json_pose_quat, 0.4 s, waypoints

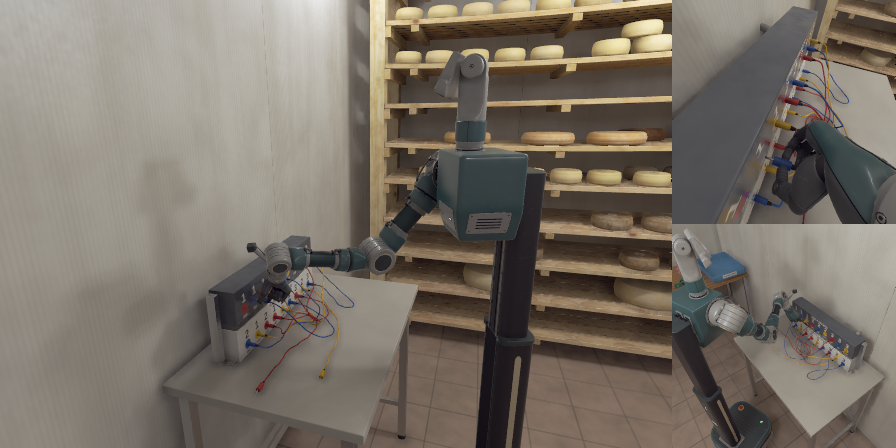R 640 -128 153, 49 4 -87, -36 -90 -24, 2, tips 18 34 106, 19 57 108, 7 44 64, -10 42 58, -22 41 53. Base. Camera 411 1027 733, -1 -96 -27, -100 1 -2
{"arm": {"position": [0.640, -0.128, 0.153], "rotation": [0.075, -0.945, 0.208, -0.241], "gripper": 0.002, "thumb": [0.018, 0.034, 0.106], "index": [0.019, 0.057, 0.108], "middle": [0.007, 0.044, 0.064], "ring": [-0.010, 0.042, 0.058], "little": [-0.022, 0.041, 0.053]}, "base": [0.000, 0.000, 0.000]}

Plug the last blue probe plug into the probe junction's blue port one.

{"arm": {"position": [0.648, -0.131, 0.154], "rotation": [0.075, -0.945, 0.208, -0.243], "gripper": 0.000, "thumb": [0.019, 0.037, 0.105], "index": [0.019, 0.053, 0.106], "ring": [-0.010, 0.043, 0.057], "little": [-0.021, 0.040, 0.052]}}
